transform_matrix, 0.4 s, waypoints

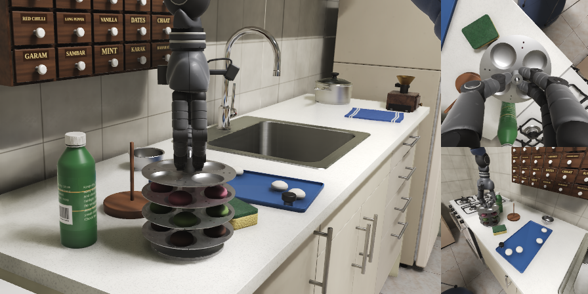R 619 -219 1071, -4 4 -100, -19 98 5, 10, tips 0 -16 176, 15 17 178, -15 16 177. Camera 501 608 1307, 7 -96 -25, -100 -9 4
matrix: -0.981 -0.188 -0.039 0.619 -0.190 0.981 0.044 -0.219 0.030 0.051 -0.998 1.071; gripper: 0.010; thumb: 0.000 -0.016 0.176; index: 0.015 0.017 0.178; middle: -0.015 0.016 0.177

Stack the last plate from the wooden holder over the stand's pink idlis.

matrix: -0.981 -0.188 -0.039 0.619 -0.190 0.981 0.045 -0.220 0.030 0.052 -0.998 1.071; gripper: 0.020; thumb: 0.000 -0.021 0.176; index: 0.015 0.023 0.179; middle: -0.015 0.022 0.178
